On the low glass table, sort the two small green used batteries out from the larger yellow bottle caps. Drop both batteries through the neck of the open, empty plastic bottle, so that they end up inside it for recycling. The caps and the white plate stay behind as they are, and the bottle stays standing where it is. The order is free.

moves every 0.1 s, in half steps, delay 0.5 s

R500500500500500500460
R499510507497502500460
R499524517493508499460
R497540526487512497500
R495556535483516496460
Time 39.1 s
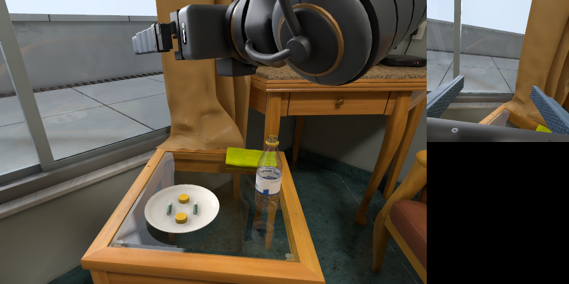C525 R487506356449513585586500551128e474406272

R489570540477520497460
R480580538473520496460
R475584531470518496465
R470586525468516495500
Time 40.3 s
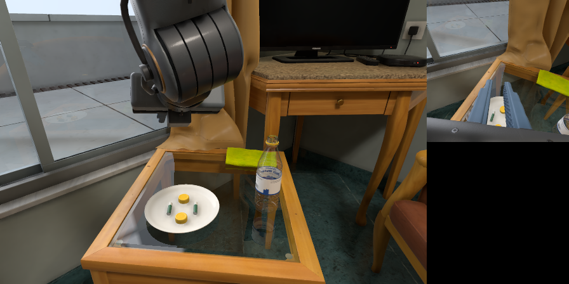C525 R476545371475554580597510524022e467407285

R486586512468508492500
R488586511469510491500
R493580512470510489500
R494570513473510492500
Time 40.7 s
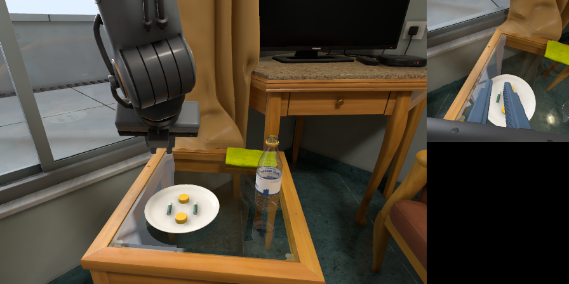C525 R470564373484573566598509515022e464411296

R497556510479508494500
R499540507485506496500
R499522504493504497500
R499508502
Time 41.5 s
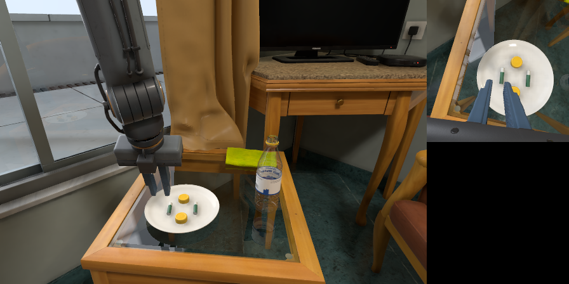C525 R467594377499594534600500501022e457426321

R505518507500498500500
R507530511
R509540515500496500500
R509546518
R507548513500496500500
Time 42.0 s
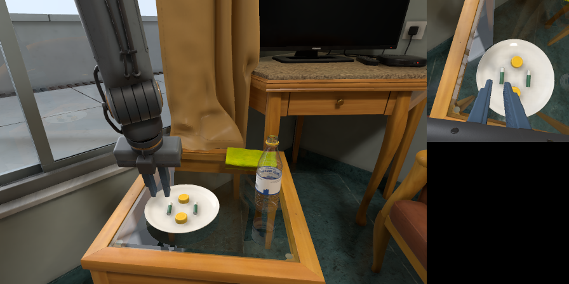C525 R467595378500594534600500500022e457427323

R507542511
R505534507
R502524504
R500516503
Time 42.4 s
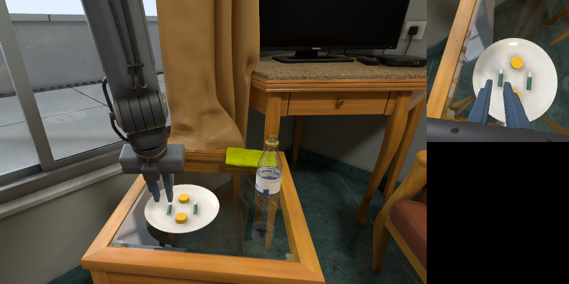C525 R468601380499594534600500502022e459432327

R500508500
R500502500
hold
hold
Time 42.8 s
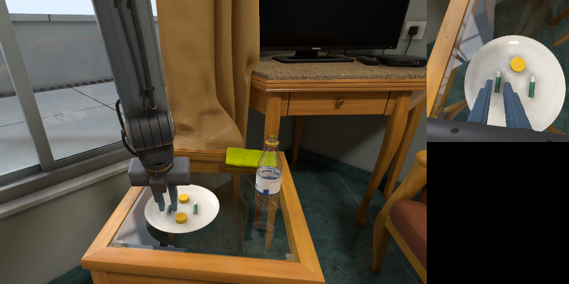C525 R469611382499594534600500504022e462441333

hold
hold
hold
R500502500500500500478
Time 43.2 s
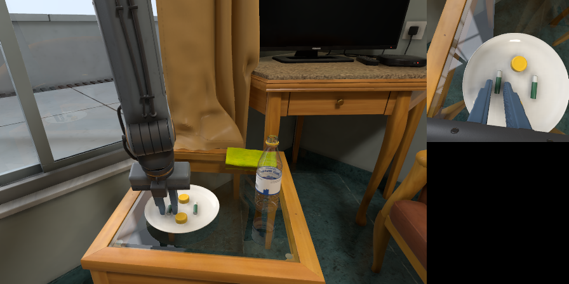C525 R469613382499594534600500504022e462443335

hold
hold
hold
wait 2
R500498500
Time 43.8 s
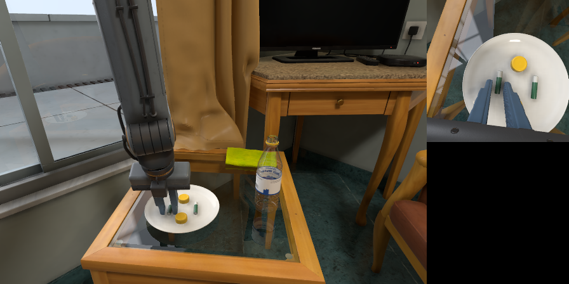C525 R470613382499594534600500504022e462443335

R500480500500498497500
R502462501499494494500
R503454500496486489500
R506452499490480484500
R510448500487478482500
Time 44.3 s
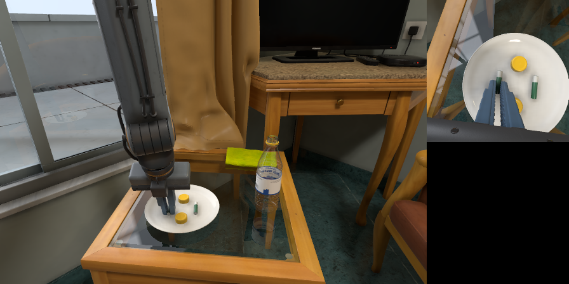C525 R469613382499594534600500504009e462443335

R517446501485476480500
R523444500485476477500
R527444501483476476500
R532446502483478476500
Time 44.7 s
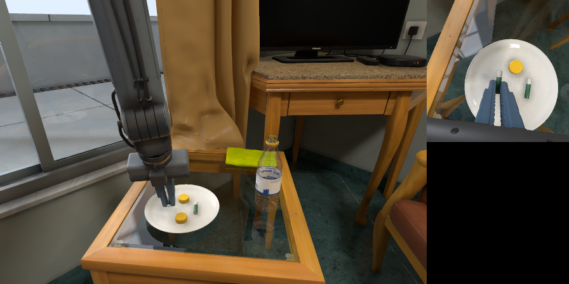C525 R470605382502595532599494512009e460437331

R534448502482480478500
R539450503480480477500
R540452504479482475500
R543454504479484475500
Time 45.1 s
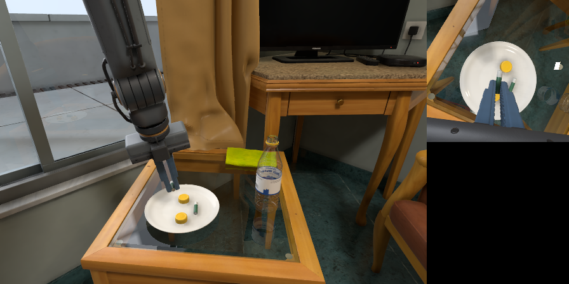C525 R474593383512597523593481531009e455428325

R543454504478484477500
R545456505478484477500
R547460505476486476500
R547462505475488477500
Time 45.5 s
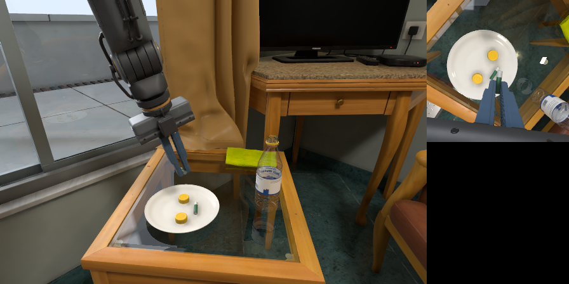C525 R482582383526596512583471549009e451423320

R546462506473490479500
R547462505472490477500
R547466505472492477500
R546466506472494477500
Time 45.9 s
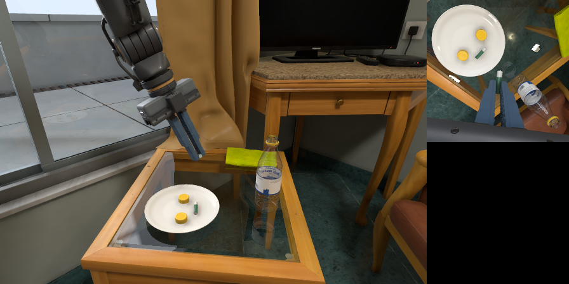C525 R492571384542591501570467563009e449423320

R546470506471496479500
R549470506471496479500
R552472506469498478500
R552474508468502479500
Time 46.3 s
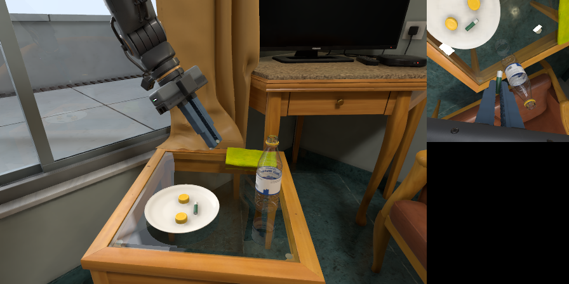C525 R503563386556582487559471575009e449426324

R552476508469504481500
R553478507469506481500
R555482505471508482500
R550488504474510484500
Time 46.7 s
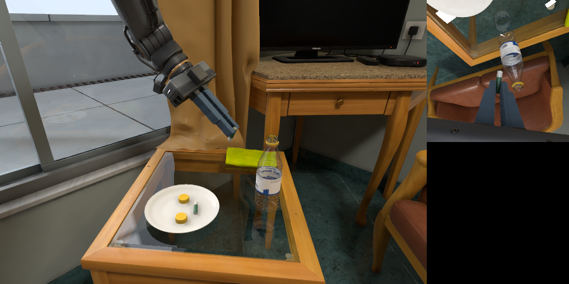C525 R514556387568568472553480582009e450433331

R543492504478510485500
R533498503483508489500
R523502503491506492500
R512502502495504496500
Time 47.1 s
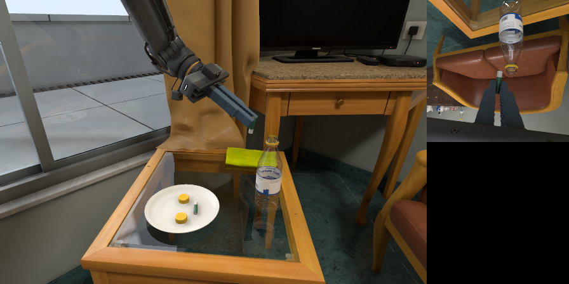C525 R525551389575549455555493583009e453446339

R503502500
hold
hold
R504504501
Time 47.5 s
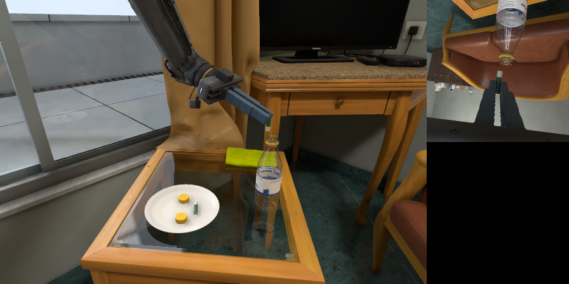C525 R533550390575535444560500580009e458461346

R512508502
R512516502
R507522501
R503524500
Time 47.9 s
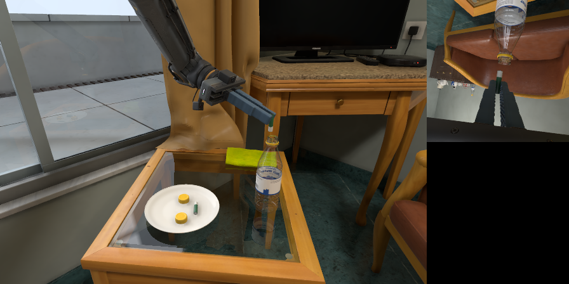C525 R534550390574534442561500579009e459464347

R500520500
R500516500
R500512500
hold
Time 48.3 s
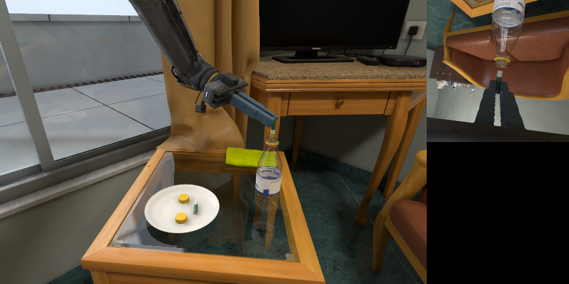C525 R536553390574534442561500579009e460466348

hold
hold
R500500500500500500513
hold
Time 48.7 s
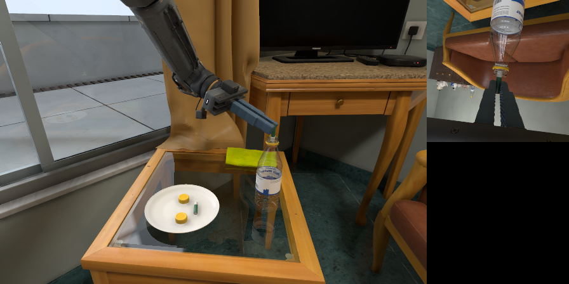C525 R536557390574534442561500579009e461469349

hold
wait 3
R494498498503498500500
R485496496507492501500
R473494496513488503500
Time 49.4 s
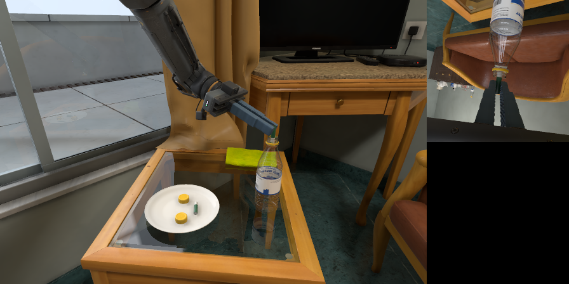C525 R536557390574534442561500579009e461470349

R459498493519486508500
R452506490525484510500
R450512488528484513500
R450518488532488515500
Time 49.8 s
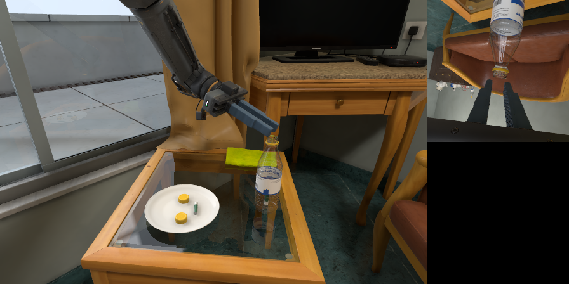C525 R536557390575534443561499579022e461469349

R453522488533492516500
R455526489532496518500
R455528489531498519500
R458528492532500521500
